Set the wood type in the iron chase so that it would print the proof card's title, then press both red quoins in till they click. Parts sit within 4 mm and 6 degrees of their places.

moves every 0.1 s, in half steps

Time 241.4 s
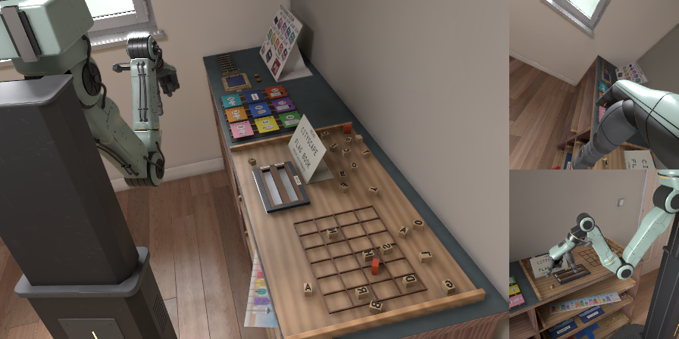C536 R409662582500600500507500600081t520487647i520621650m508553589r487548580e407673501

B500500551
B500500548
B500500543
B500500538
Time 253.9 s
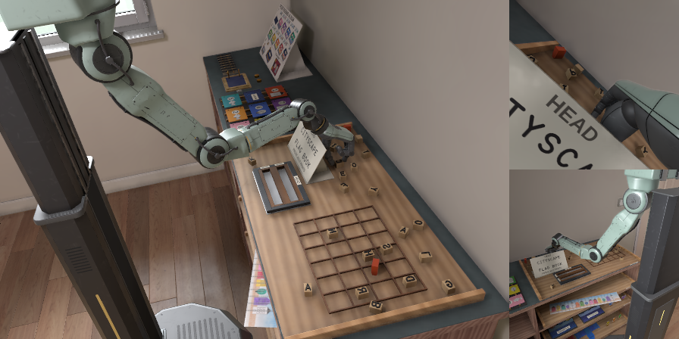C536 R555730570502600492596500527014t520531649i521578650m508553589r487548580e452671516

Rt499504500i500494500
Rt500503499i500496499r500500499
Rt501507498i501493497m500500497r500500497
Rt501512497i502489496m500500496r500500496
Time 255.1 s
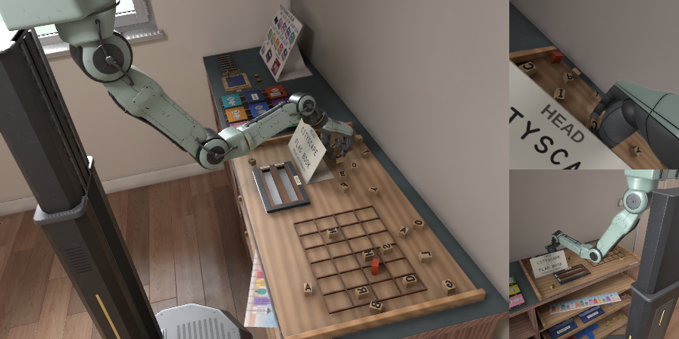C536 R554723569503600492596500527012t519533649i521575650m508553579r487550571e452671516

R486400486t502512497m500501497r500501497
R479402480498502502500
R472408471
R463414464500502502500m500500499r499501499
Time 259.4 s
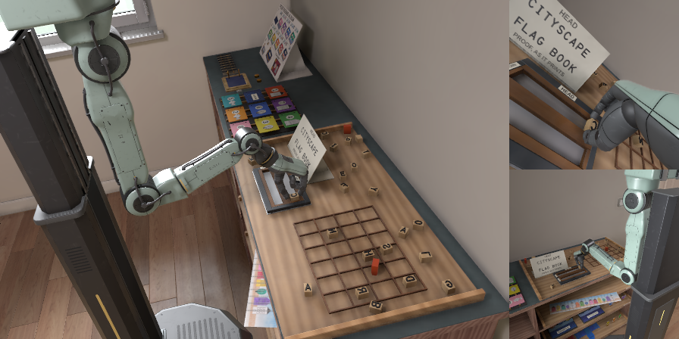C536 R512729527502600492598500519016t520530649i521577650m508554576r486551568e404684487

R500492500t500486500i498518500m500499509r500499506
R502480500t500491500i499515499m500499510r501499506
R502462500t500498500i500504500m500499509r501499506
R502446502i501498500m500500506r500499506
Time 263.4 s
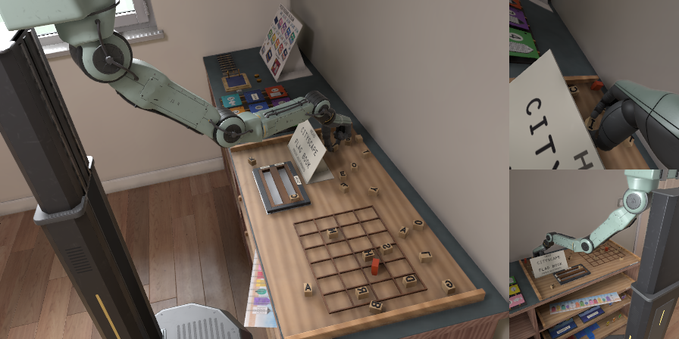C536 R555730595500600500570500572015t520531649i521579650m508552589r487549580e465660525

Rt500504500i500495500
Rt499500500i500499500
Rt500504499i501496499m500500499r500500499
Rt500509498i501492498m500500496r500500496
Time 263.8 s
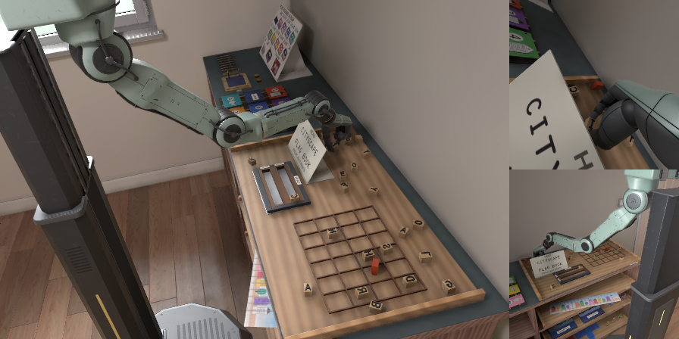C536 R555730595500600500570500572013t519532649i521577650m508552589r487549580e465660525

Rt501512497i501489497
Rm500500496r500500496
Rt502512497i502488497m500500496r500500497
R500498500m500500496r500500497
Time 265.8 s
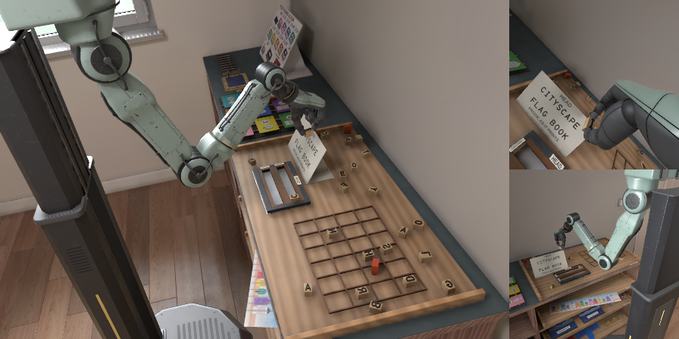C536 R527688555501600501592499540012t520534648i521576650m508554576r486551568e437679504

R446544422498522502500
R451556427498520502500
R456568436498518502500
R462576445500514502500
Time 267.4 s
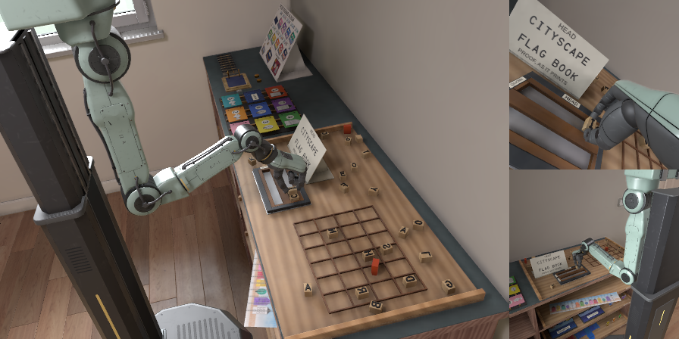C536 R511727531500600500598500517012t520534648i521576650m508554576r486551568e404684488

R501514496
R501508496
R501504496
R501502496
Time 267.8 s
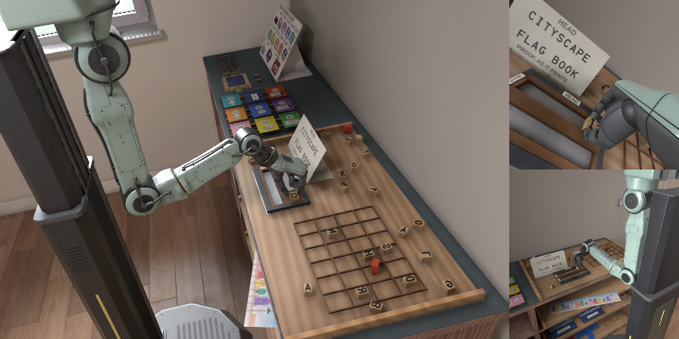C536 R511729530500600500599500517012t520534648i521576650m508554576r486551568e404684488

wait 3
R500502498t501506499i501494499
R500504498t500501500i500500501
R500504500t500499500i500501500
hold
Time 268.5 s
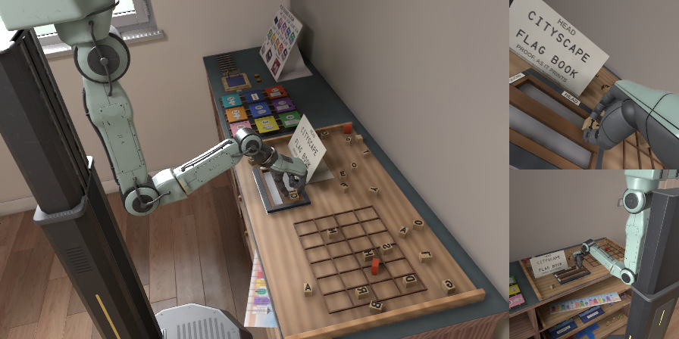C536 R511728530501600500598499517013t520532649i521576651m508554576r486551568e404684487

Rt500500499i500502499
Rt500499500
R500502500t500496500i499507500m500500501r500500501
R500500500t500491500i498512500m500499506r500498505
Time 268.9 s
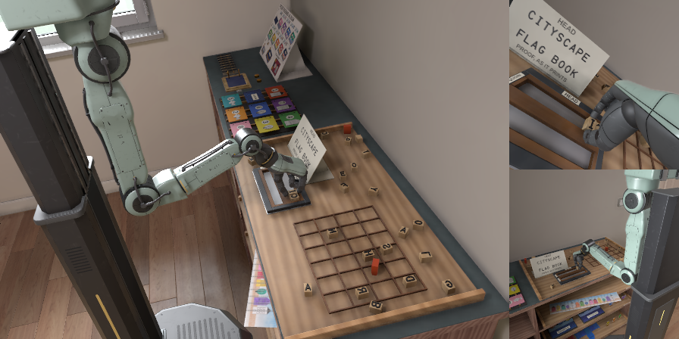C536 R511729530500600500599500517016t520531648i521578650m508554576r486551568e404684487

R500492500t500486500i498517500m500500507r500499506
R500480500t500490500i498516500m500500507r500499506
R502462502t500497500i499505500m499500507r500499506
R506446503t500502500i500498500m499499506r500499506
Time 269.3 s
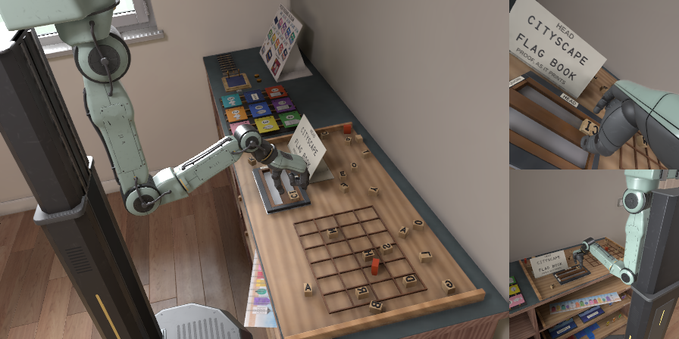C536 R511724530500600500599500517036t519519649i519596650m508553585r487550575e404684488

R516426511i501495500r500499504
R529414519500498500500
R545414532m500500501
R558424540500496502500r500500501
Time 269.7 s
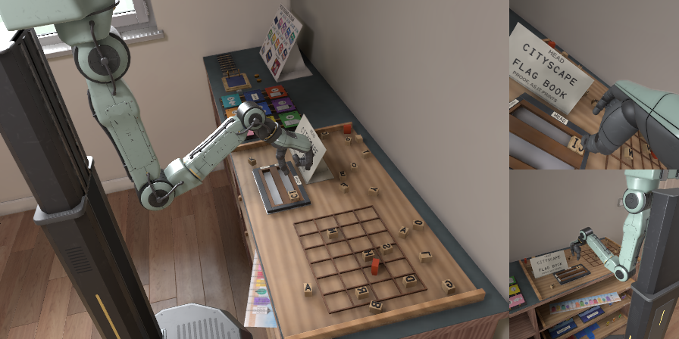C536 R517706534501600500598499518031t519521649i520591650m508552589r487549579e416684493

R569438548500496502500
R575452551500496500500
R580466556500496500500
R582476558500494500500
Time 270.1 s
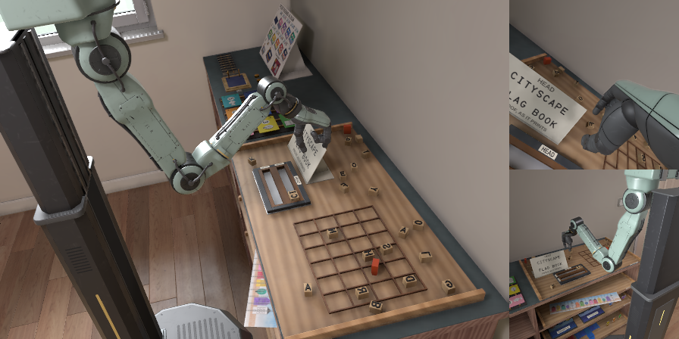C536 R534696545500600499598500521031t519522649i520591650m508552589r487549580e437679503

R584488558502494498500
R586498559502496498500
R586508559500496498500
R584516558500494498500
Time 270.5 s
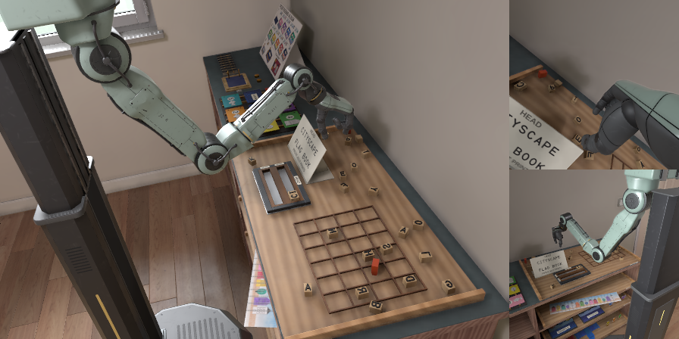C536 R553694559499600499597501525031t519522649i520591650m508552589r487549580e454671512

R578526555
R573532551503496496500
R565540545503496496500
R557546538
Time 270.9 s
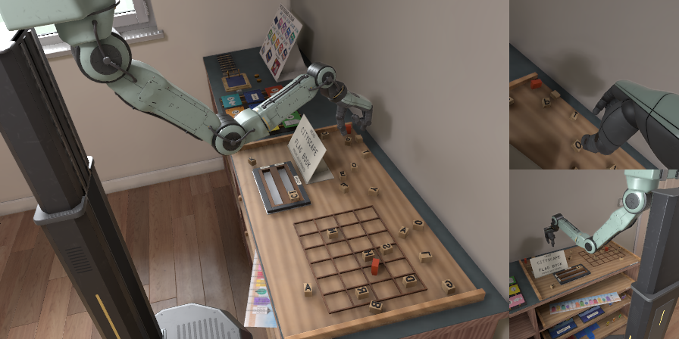C536 R569701570499600499596501529031t519522649i520591650m508552589r487549580e467661519

R549550532502498498500
R540552527
R533556522501498496500
R525558518501498496500
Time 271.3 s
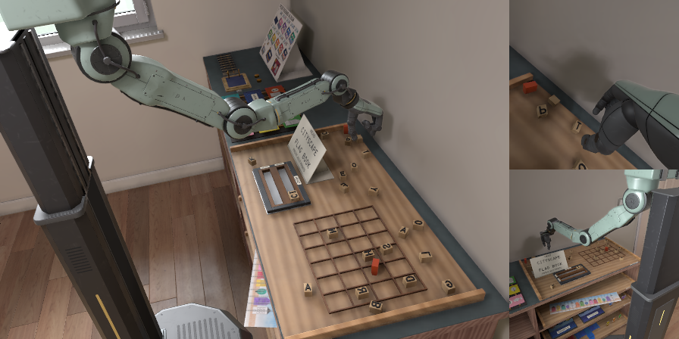C536 R579712577499600499595501530031t519522649i520591650m508552589r487549580e475651524

R516558511
R509556506
R504536501
hold
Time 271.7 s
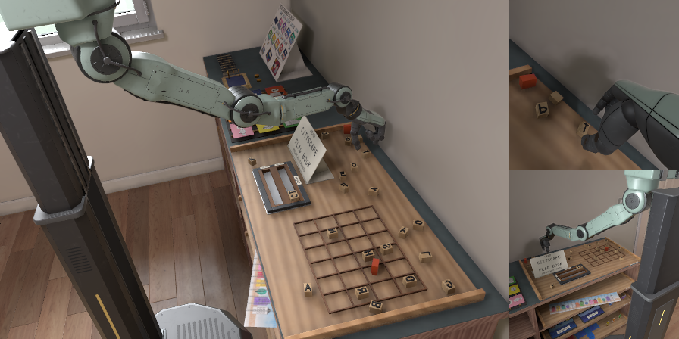C536 R581722579499600500595501531031t519522649i520591650m508552589r487549580e480645526

R498504498
hold
hold
R500498500
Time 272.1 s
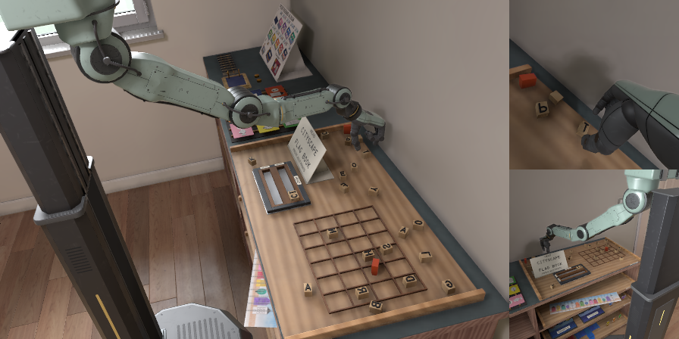C536 R581723578500600500595500531031t519522649i520591650m508552589r487549580e480646526

Re496520497
Re494534497
Re494542497
Re496540497
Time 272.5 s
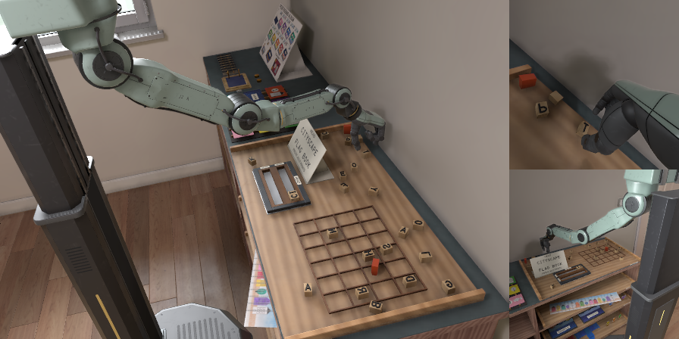C536 R581723578500600500595500531031t519522649i520591650m508552589r487549580e478652526

Re496540497
R500500500e498534498
Re500528500
R500500500
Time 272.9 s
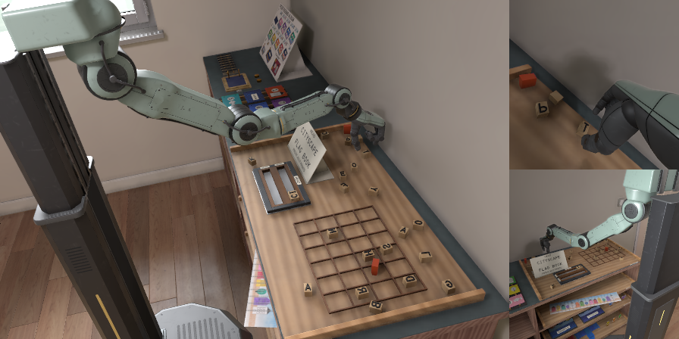C536 R581723578500600500595500531031t519522649i520591650m508552589r487549580e478660525

Re502508500
hold
hold
hold
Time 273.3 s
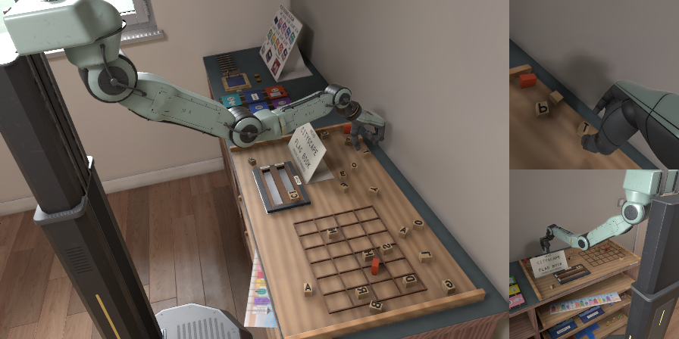C536 R581723578500600500595500531031t519522649i520591650m508552589r487549580e478661525

hold
R500514500500498500500t500502500i500498500
R500526500500496500500t500504500i500495500
R500530500t500504500
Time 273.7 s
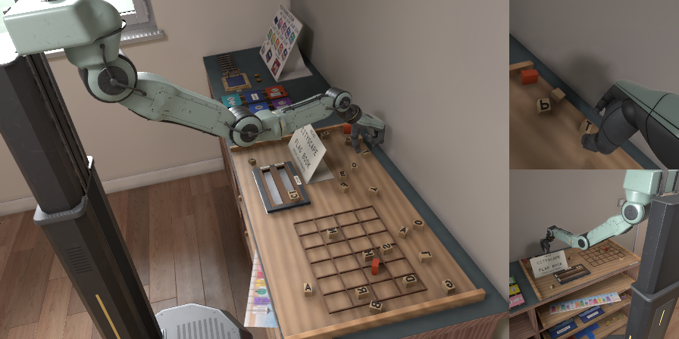C536 R581727579500600500595500532027t519524649i520589650m508552589r487549580e478661525

R500526500t500504500i500495500
R500520500t500504500i500496500
R500512500i500496500
R500506500t500504500i500495500
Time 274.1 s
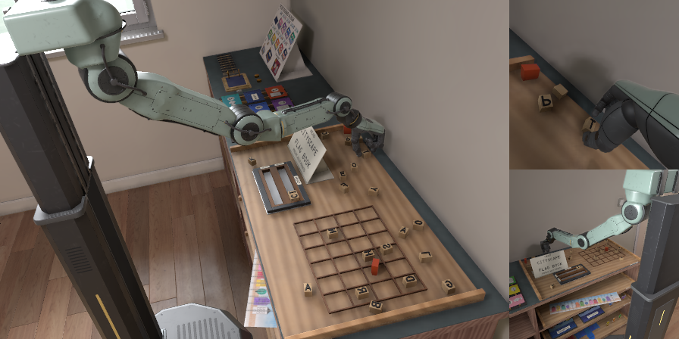C536 R581730579500600500595500532021t520528649i520584650m508552589r487549580e479660525

Rt500504500i500495500
Rt500504500i500495500
Rt500504500i500495500
Rt500504500i501495500
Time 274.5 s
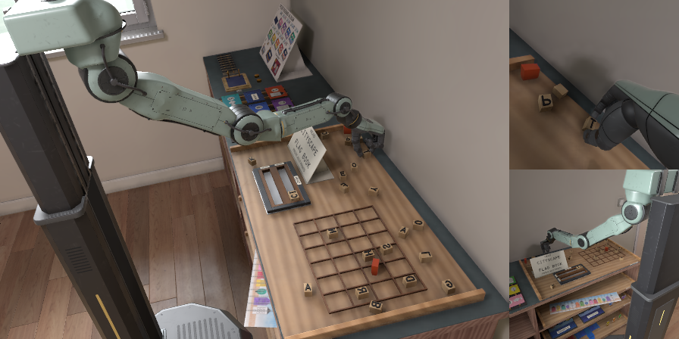C536 R581731579500600500595500532014t520532649i520578650m508552589r487549580e479660526

Rt500504500i501495500
Rt500501500i500498500
Rt500505498i500494498m500500499r500500498
Rt501510497i501490497m500500496r500500496
Rt501511497i502489497
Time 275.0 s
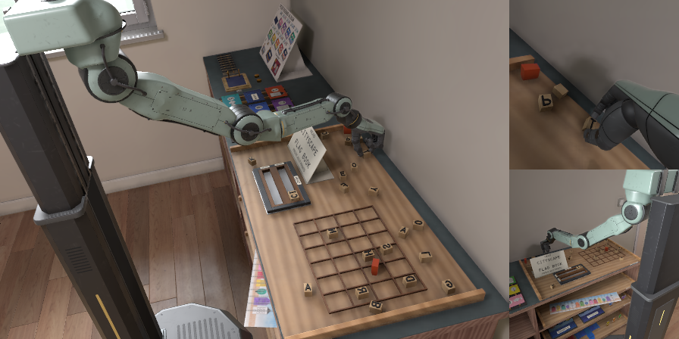C536 R581731579500600500595500532011t520534648i521576650m508552587r487549577e479660526

Rt501512497m500500496r500500496
Rm500500496r500500497
Rm500500496r500500497
Rt501511498i501489497m500500496r500501497
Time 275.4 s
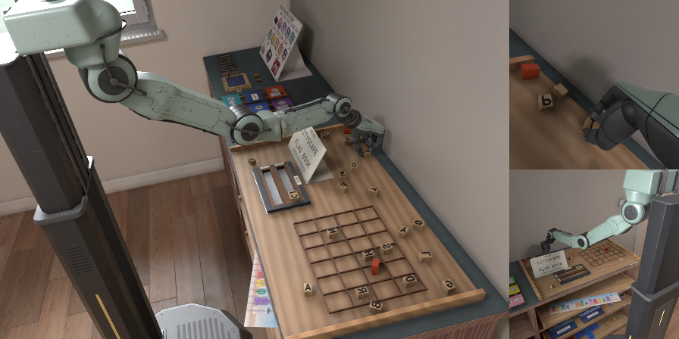C536 R581731579500600500595500532011t520534648i521576650m508553582r487549573e479660526

hold
Rm500500496r500501497
hold
R500498498m500500497r500501497
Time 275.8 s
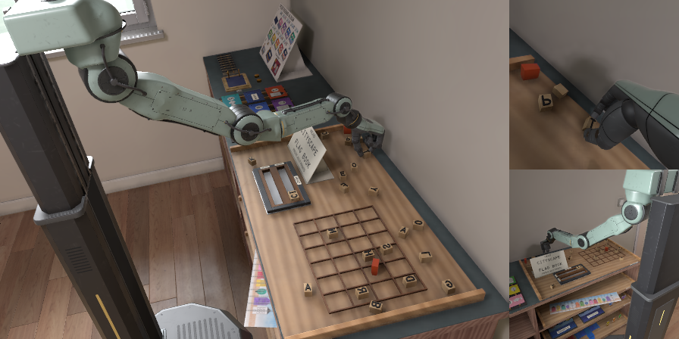C536 R581731579500600500595500532011t520534649i521576650m508553578r487550570e479660526

R498484498m500501498r500501497
R496468497
R489448494
R480432489
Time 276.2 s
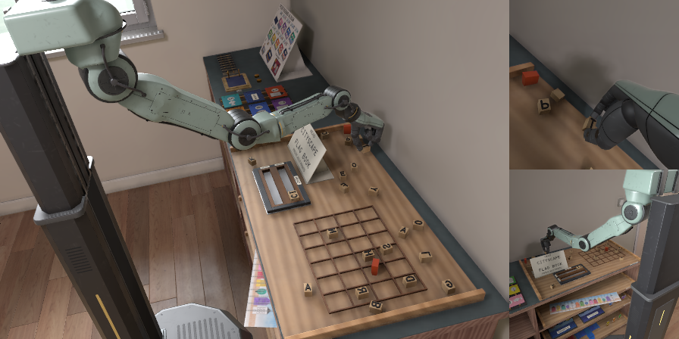C536 R580722577500600500595500532011t520534649i521576650m508554576r487551568e476663524

R468430483
R459436477
R452440472502500502500
R445446467502502502500
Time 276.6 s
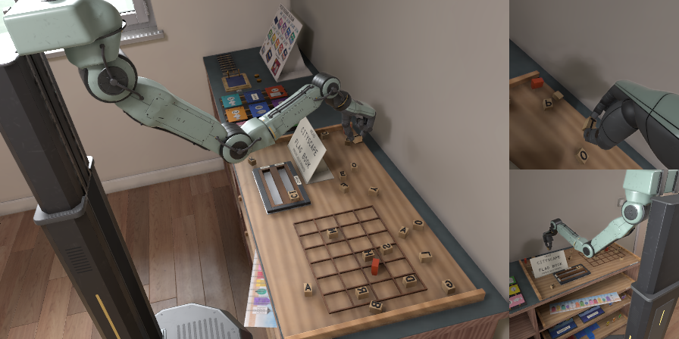C536 R570707572501600501595499532011t520534649i521576650m508554576r487551567e469671520

R436450461
R426456457500502502500
R421462452500504502500
R417470450497504504500
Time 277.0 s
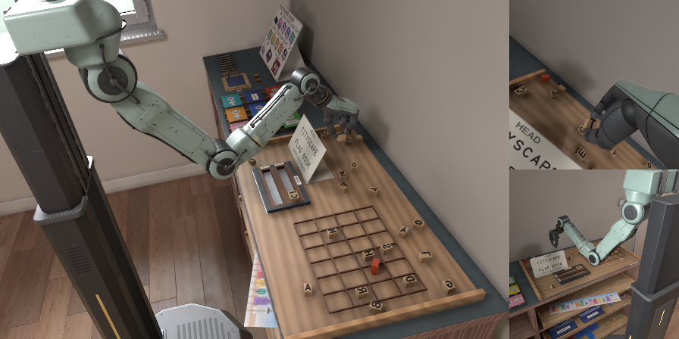C536 R554698562501600502596498529011t520534649i521576650m508554576r487551567e459680515

R415478447497504504500
R414492445498506502500
R414504445496508501500
R415518447495508503500
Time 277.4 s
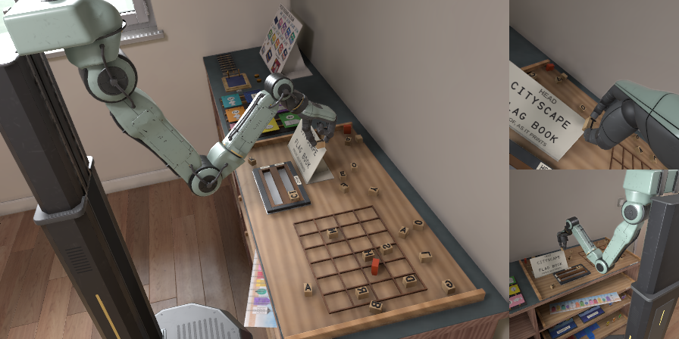C536 R535697550502600500597498524011t520534649i521576650m508554576r487551567e445689508

R417532452497506504500
R421546452498506502500
R426556457498506502500
R433568465500504502500
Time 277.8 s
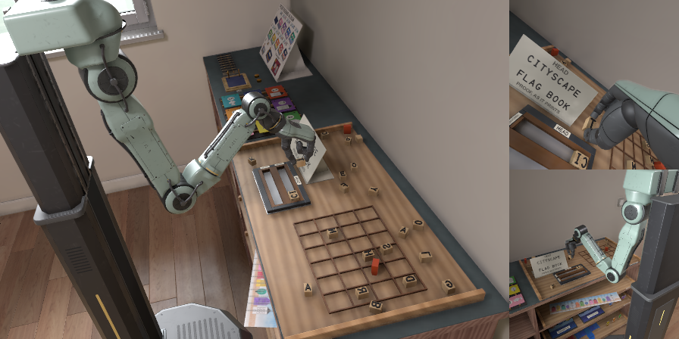C536 R518707540501600499598499520011t520534649i521576650m508554576r487551567e426695498

R442578470502504502500
R459574477
R478562488
R490540496
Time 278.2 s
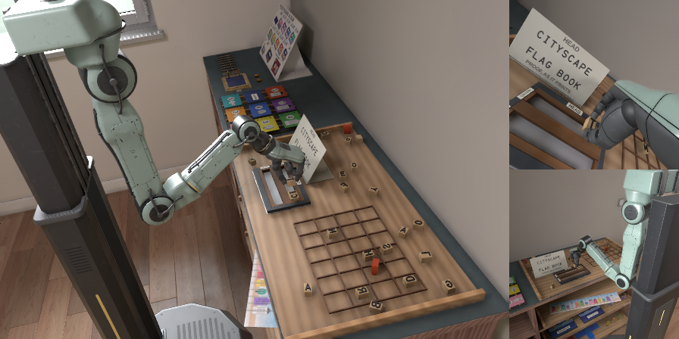C536 R510722536500600500598500519011t520534649i521576650m508554576r487551567e411697490

hold
hold
hold
hold
R500510498
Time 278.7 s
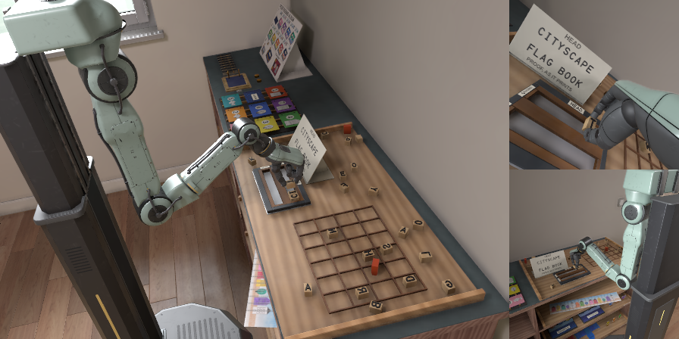C536 R510723536500600500598500519011t520534649i521576650m508554576r487551567e409697490

R500520498500502500500
R500522498
R500518500t502511497m500501499r500501500
R500514498
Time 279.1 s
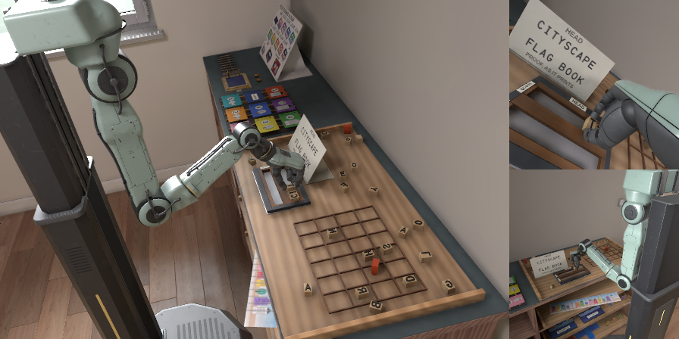C536 R510727536500600500598500518011t520534649i521576650m508554576r487551567e408697489

R501510496
R501506494
R501502494
hold
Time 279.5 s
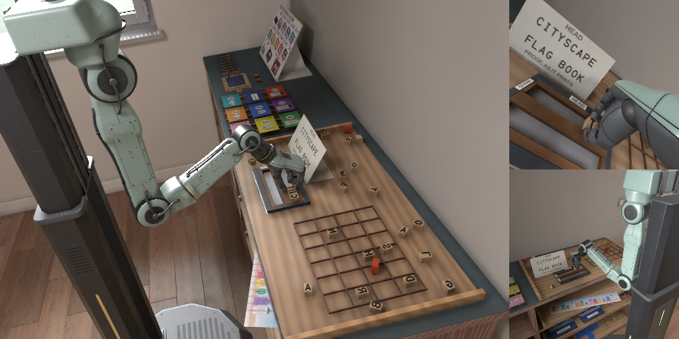C536 R510729535500600500598500518012t520534648i521576650m508555575r487552567e407697489

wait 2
R500502500t501505499i501495499
R500504500t500501500i500500501
Rt500499500i500501500
hold
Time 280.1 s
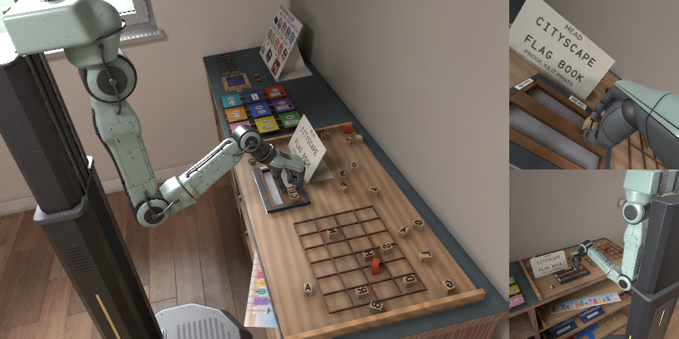C536 R510729535500600500598500518014t520533649i521577651m508554575r487552567e407697489

Rt500499500i500502500
hold
Rt500495500i499507500m500500501r500500501
R500500500t500491500i498512500m500500502r500498505
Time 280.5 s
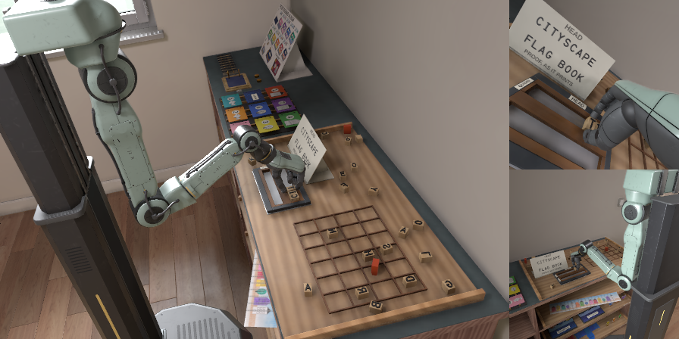C536 R510729535500600500598500518016t520531649i521578650m508554576r486552568e407697489

R500492500t500486499i498518499m500499507r500497508
R504482501t499490500i498515499m500500507r500497508
R514468498500504500500t500497500i500504500m500498509r500499506
R531460495500512500500i500498501m500499508r500500504
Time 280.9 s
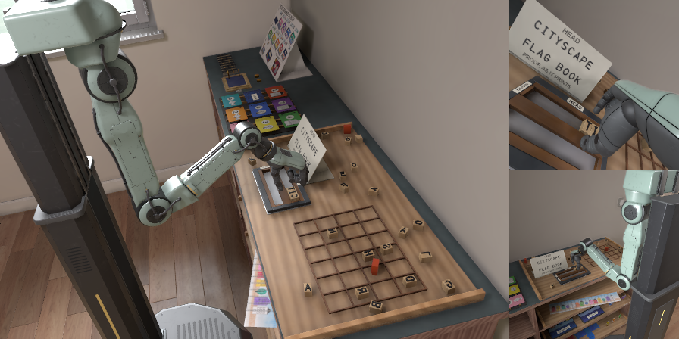C536 R511725535500600500599500517036t520519648i519595649m508554584r487548577e410697490

R562462490500520500500t500503500i501496501r500500503
R589468486500528500500i500497500
R602476486500532500500
R604484485500534500500
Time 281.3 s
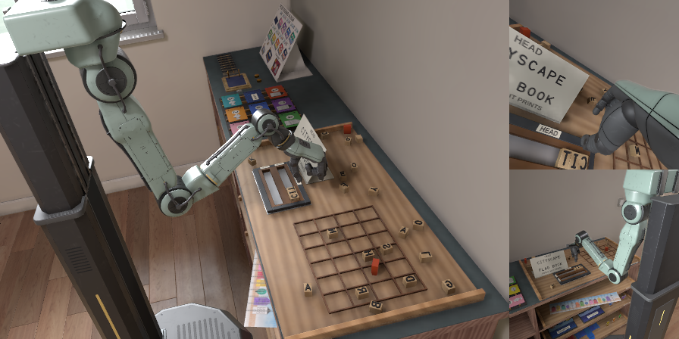C536 R529718532500600500600500497031t520521648i519591650m508553589r487548579e426695497

R604492483500534500500
R604496485498534498500
R604500485498534498500
R604506485500534498500
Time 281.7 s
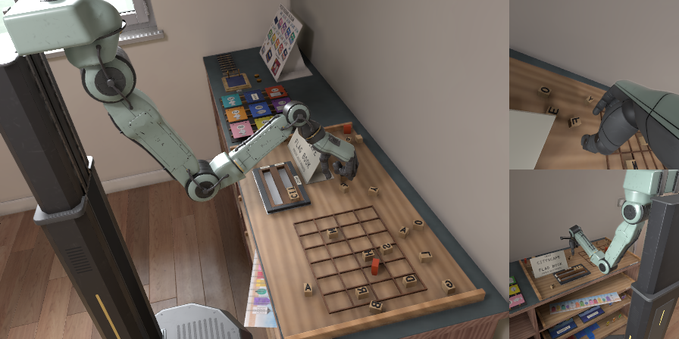C536 R552717528499600500596501471031t520521648i519591650m508553589r487548579e447689504

R598512486500532498500
R591514487498530498500
R575520488498526498500
R554528493500518498500
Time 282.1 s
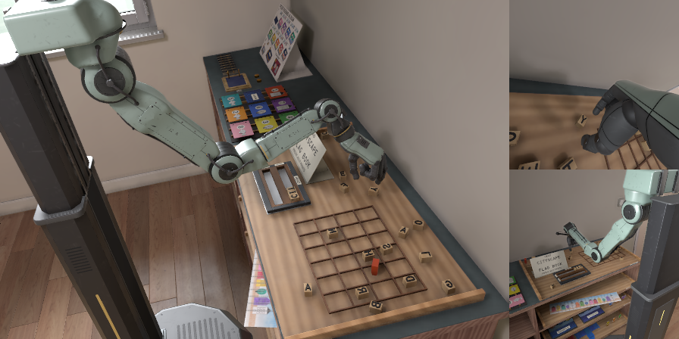C536 R572720525499600500587501450031t520522648i519591650m508553589r487548579e464678509

R531524497500510498500
hold
hold
hold
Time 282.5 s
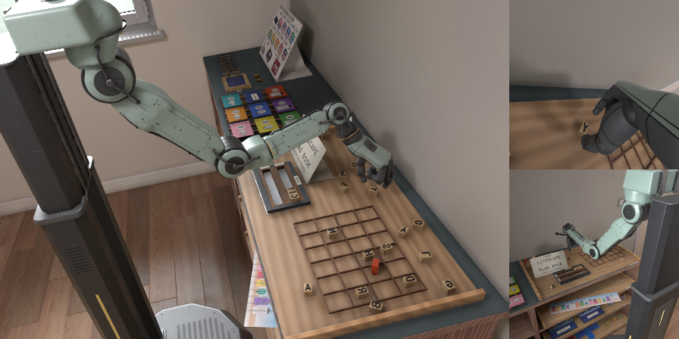C536 R576723525500600500584500446031t520522648i519591650m508553589r487548579e467676510

R500514502
R500528502500498500500t500503500i500496500
R500532502t500504500i500495500
R500526500i500495500
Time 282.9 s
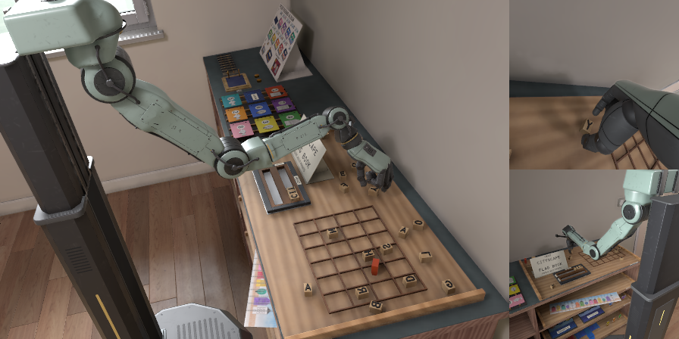C536 R576728525500600500585500447027t520524649i519588650m508553589r487548579e467676509

R500518500t500504500i501495500
R500510500t500503500i501495500
R500506500t500504500
Rt500504500i500496500
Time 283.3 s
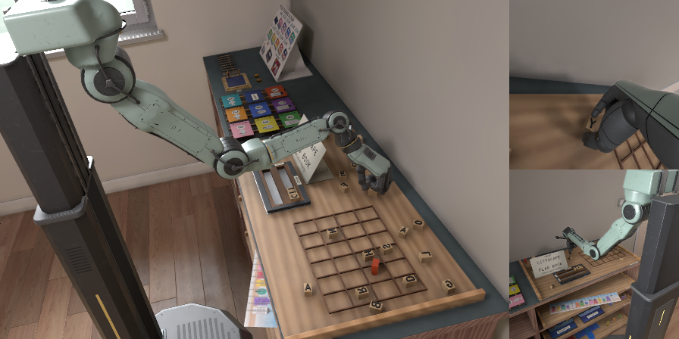C536 R576731525500600500585500447021t520527649i520583650m508553589r487548579e467676509

Rt500504500i500496500
Rt500504500i500496500
Rt499504500i500495500
Rt499504500i500495500
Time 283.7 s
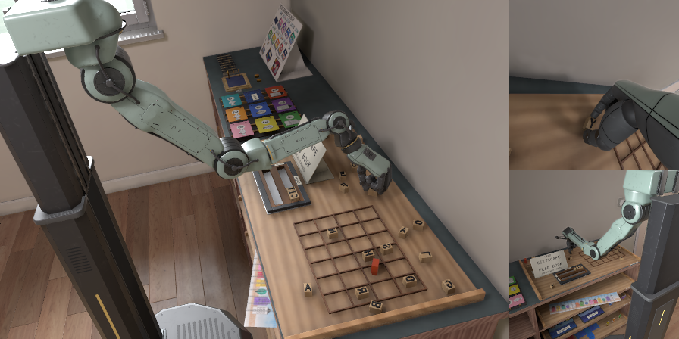C536 R576731525500600500585500447014t520532649i521578650m508553589r487548579e467676509

Rt499504500i500495500
Rt500502499i500497499
Rt501507498i501494498m500500498r500500498
Rt502511497i502490497m500500496r500500496
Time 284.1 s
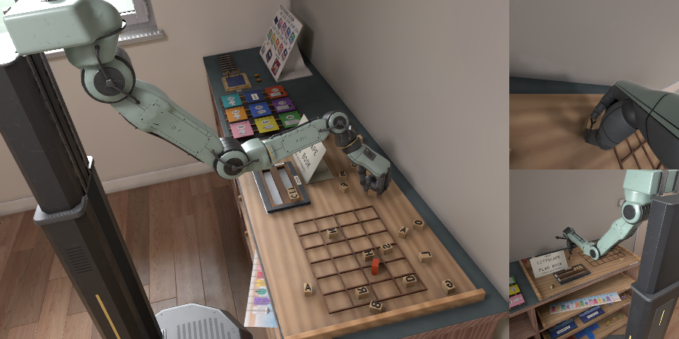C536 R576731525500600500585500447012t519533648i521576650m508553589r487548579e467676509

hold
Rt501511497i501489497m500500496r500500496
Rt501511498i501489497m500500496r500500497
Rm500500496r500500497
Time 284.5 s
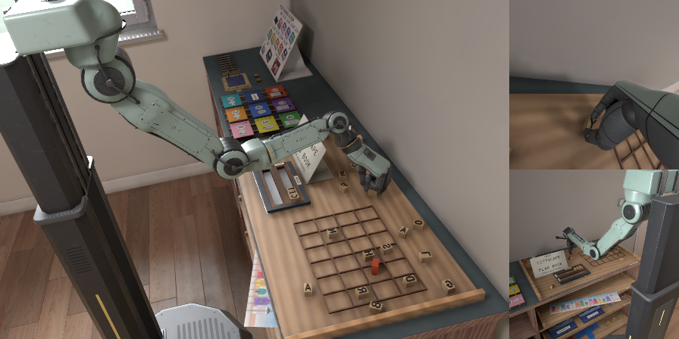C536 R576731525500600500585500447011t520534648i521576650m508553584r487548574e467676509

Rm500500496r500501497
hold
Rm500500496r500501497
R498496500
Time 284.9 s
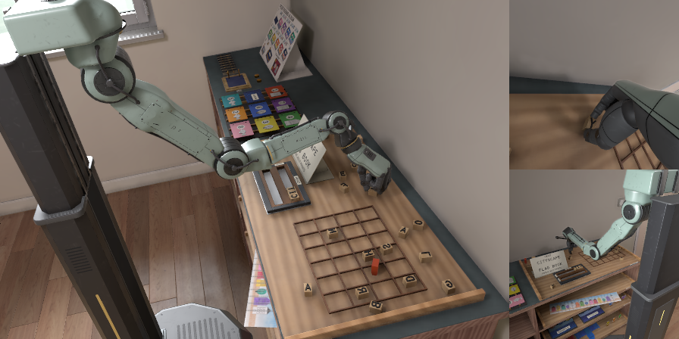C536 R576731525500600500585500447011t520534649i521576650m508553579r487550571e467676509

R491484503500496500500m500500497r500501497
R481474505500494500500m500501498
R458468509500486500500
R435468516500478500500r500501499
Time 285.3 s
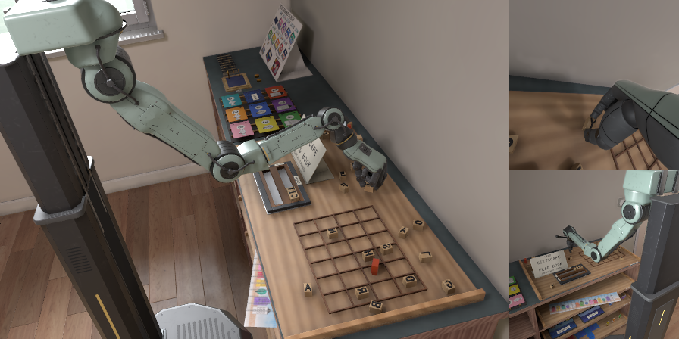C536 R571725526500600500588500452012t520534649i521576650m508554576r487550568e462680508

R418472519500474500500
R403478522500470500500
R394486525500466502500
R392492527500466502500
